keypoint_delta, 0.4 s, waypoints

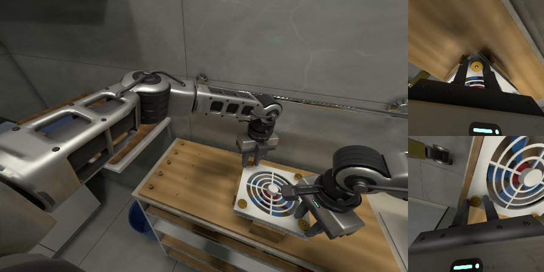R 250 410 161, 0 100 0, -18 0 98, 32. L 159 409 356, 0 100 0, 99 0 17, 32. Base. Camera 1327, 0 63 77, 100 0 0

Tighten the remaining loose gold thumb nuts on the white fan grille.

R514474496 L485477492 B500500500
